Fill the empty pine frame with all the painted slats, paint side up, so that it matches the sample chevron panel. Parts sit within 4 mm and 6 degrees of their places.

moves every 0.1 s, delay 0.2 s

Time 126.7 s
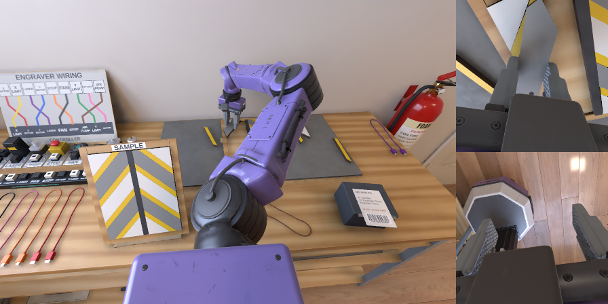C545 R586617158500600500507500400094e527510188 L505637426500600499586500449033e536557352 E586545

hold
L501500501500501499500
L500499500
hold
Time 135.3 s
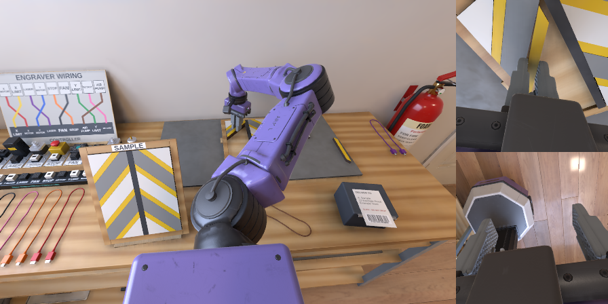C545 R586617158500600500507500400094e527510188 L509638422500600500578500437012e541556349 E586545

hold
L500504499
L500507499500501500500
L500510499
L500509499
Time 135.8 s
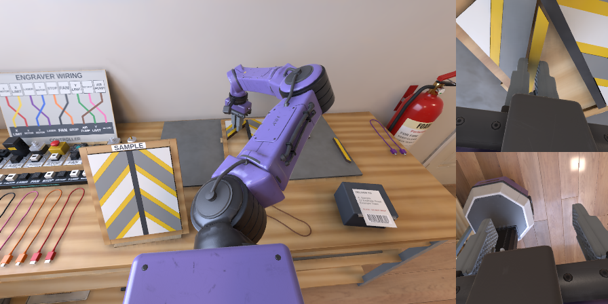C545 R586617158500600500507500400094e527510188 L510639422500600500577500436012e541556349 E586545

L500507499
L500505500
L500503501
L500502502
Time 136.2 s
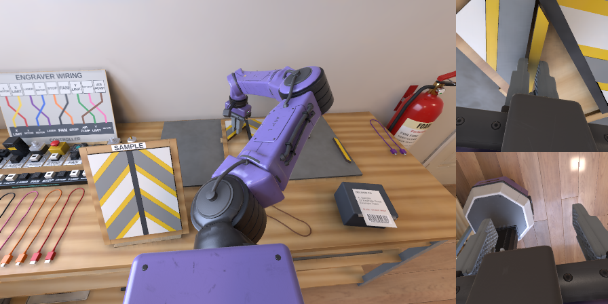C545 R586617158500600500507500400094e527510188 L510642422500600500577500436012e541557349 E586545

L500503502
L500504502
L499504502500501500500
L499502503500502500500
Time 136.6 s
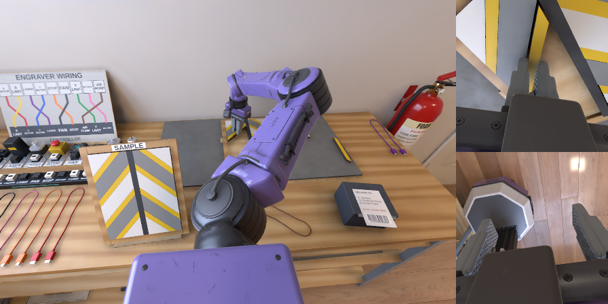C545 R586617158500600500507500400094e527510188 L510643422500600500577500436012e540558350 E586545

hold
L500500502
hold
hold
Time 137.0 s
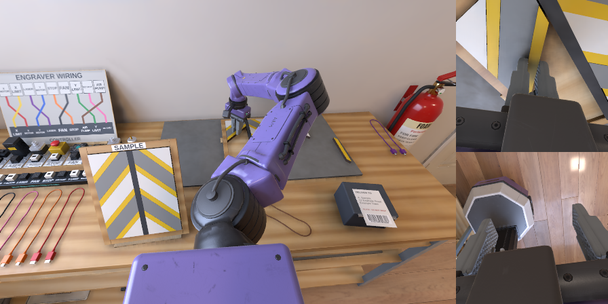C545 R586617158500600500507500400094e527510188 L510644423500600500576500435012e540559351 E586545

hold
L500500500500500500510
L500500500500500500507
hold
hold
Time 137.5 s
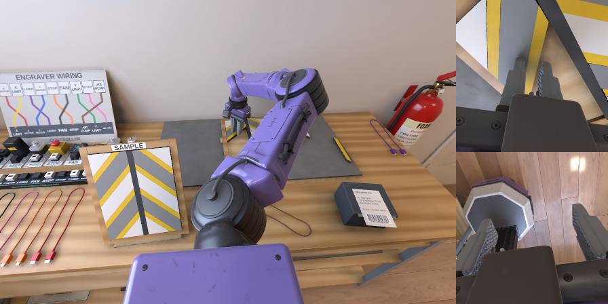C545 R586617158500600500507500400094e527510188 L510644423500600500576500434022e539559351 E586545

L500497500
L500492500
L500487500
L500484500
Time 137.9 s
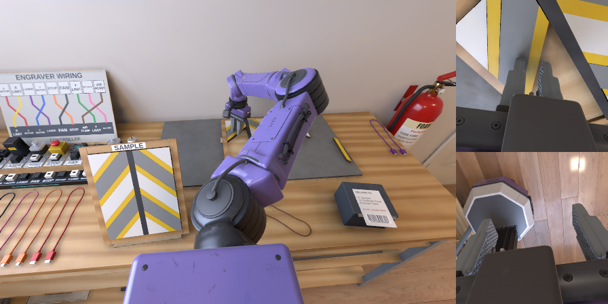C545 R586617158500600500507500400094e527510188 L510643423500600500576500434019e539559351 E586545

L500485499500500500505
L500487499
L500491500
hold
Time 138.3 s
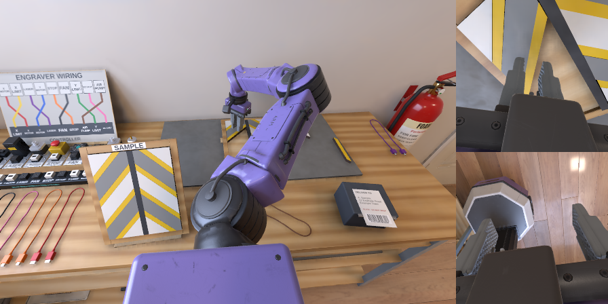C545 R586617158500600500507500400094e527510188 L510639423500600500576500434024e539556350 E586545

hold
hold
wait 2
B504500500
B515500500
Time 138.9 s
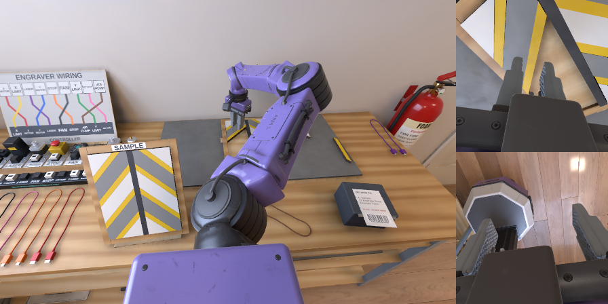C545 R586617158500600500507500400094e527510188 L510637423500600500576500434024e539555349 E586545

B531500501
B545500501
B554500501
B557500501
